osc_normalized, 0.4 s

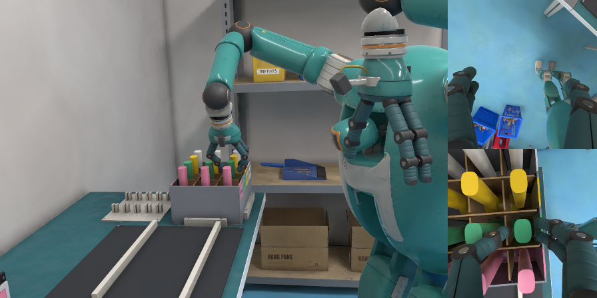R 340 -338 143, -24 -34 -91, -86 52 3, 38, tips 0 -28 145, 12 27 147, -12 27 147. L 359 357 316, 0 0 -100, 0 -100 0, 126, tips 0 75 145, 12 -74 147, -12 -74 147. Base. Camera 785 900 497, -32 -92 -23, -94 34 -5

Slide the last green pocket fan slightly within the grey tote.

[0.002, 0.012, 0.190, 0.000, 0.000, 0.000, 0.40, 0.000, 0.000, 0.000, 0.000, 0.000, 0.000, 0.000, 0.000, 0.000, 0.000, 0.000, 0.000, 0.000, 0.000, 0.000, -1.00, 0.000, 0.000, 0.000, 0.000, 0.000, 0.000, 0.000, 0.000, 0.000, 0.000, 0.000, 0.000]
